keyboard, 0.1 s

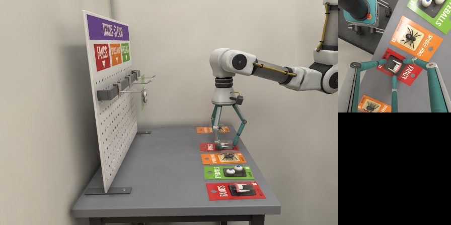R 178 356 905, 0 100 0, -100 0 8, 57, tips 0 -34 200, 31 18 200, -31 17 200. Base. Camera 1192, -1 25 97, 100 5 0

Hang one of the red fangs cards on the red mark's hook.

> a2 r5 s2 j1 x18 thumb 0 1 0 index -1 -1 0 middle 1 -1 0
